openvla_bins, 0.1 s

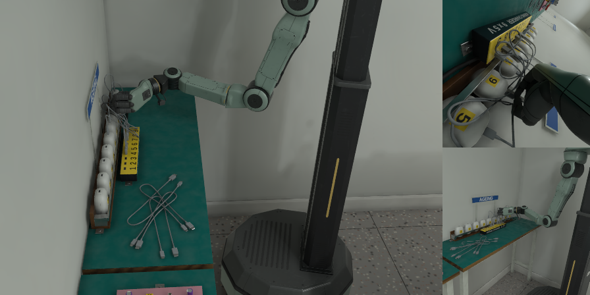R -417 -163 1971, -100 7 6, -1 58 -82, 0, tips 19 48 129, 25 64 132, 8 53 79, -13 50 70. Base. Camera 1114, 4 -83 -56

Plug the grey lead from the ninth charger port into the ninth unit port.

128 128 128 128 128 128 0 128 124 129 128 132 129 128 128 128 128 125 130 128 128 128
